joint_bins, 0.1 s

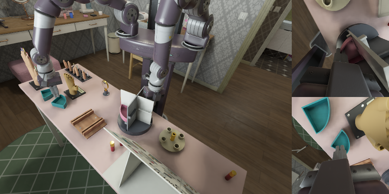R joints 40 57 23 76 0 24 95, 396 -476 71, 0 0 -100, -70 71 0, 3. L joints -27 51 14 118 -17 -7 79, 338 40 90, 3 -5 -100, 58 -81 6, 3. Torso joints 785. Base. Camera 871 96 618, -74 -12 -66, -24 97 9

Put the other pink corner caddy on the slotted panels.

128 128 128 128 128 128 128 17 128 129 129 127 129 128 127 0 128 128 128 128
